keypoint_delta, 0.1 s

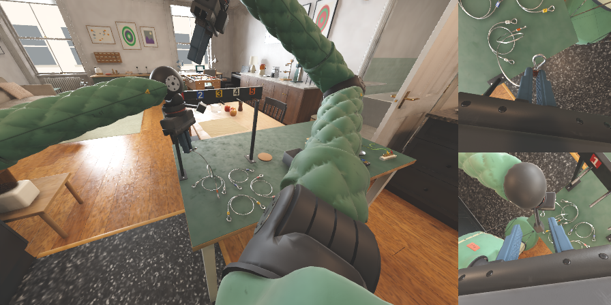R -89 10 481, -40 91 -13, 9 18 98, 44. L -140 279 460, 16 99 -5, -34 1 -94, 8. Camera 552, 1 54 84, 100 -1 0

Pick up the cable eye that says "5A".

R500499499 L477475501538490493531491480
